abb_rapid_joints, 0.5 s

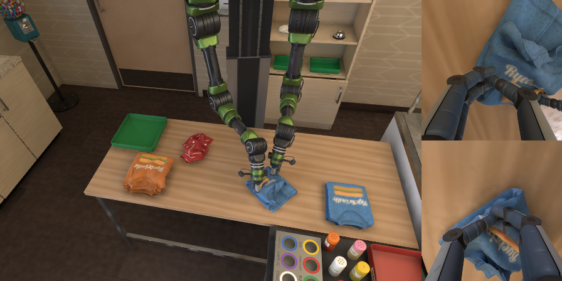R joints -28 15 78 -18 -57 -152, 578 8 28, 0 0 -100, -100 -8 0, 0, tips 0 -1 139, 12 7 145, -12 6 144. L joints -14 -2 103 9 -62 166, 502 105 47, 0 0 -100, 90 -44 0, 0, tips 0 -1 141, 12 -1 144, -12 1 144. Torso joints 678. Base. Camera 1344 -116 1190, -68 -6 -73, -3 100 -6
T_ROB_R: MoveAbsJ [-27.8,15.5,78.1,-17.9,-57.1,-151.9], vmax, fine, tool0;
T_ROB_R: g_MoveTo 0.0;
T_ROB_R: Set_thumb [0.0,-0.6,139.4];
T_ROB_R: Set_index [11.5,7.1,144.9];
T_ROB_R: Set_middle [-11.5,5.7,144.2];
T_ROB_L: MoveAbsJ [-13.5,-2.2,103.1,8.8,-61.9,166.2], vmax, fine, tool0;
T_ROB_L: g_MoveTo 0.0;
T_ROB_L: Set_thumb [0.0,-1.2,141.0];
T_ROB_L: Set_index [11.5,-0.9,143.9];
T_ROB_L: Set_middle [-11.5,0.6,144.3];
Set_torso [678.1];
Set_base [0.0,0.0,0.0];

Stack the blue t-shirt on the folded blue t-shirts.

T_ROB_R: MoveAbsJ [-27.4,15.3,77.5,-15.7,-55.6,-155.3], vmax, fine, tool0;
T_ROB_R: Set_thumb [0.0,16.3,128.5];
T_ROB_R: Set_index [11.5,-13.2,133.9];
T_ROB_R: Set_middle [-11.5,-13.1,133.7];
T_ROB_L: MoveAbsJ [-13.5,-2.2,99.3,9.2,-58.1,165.5], vmax, fine, tool0;
T_ROB_L: Set_thumb [0.0,-21.8,126.2];
T_ROB_L: Set_index [11.5,16.7,133.5];
T_ROB_L: Set_middle [-11.5,19.4,132.8];
Set_base [0.1,-0.1,0.0];
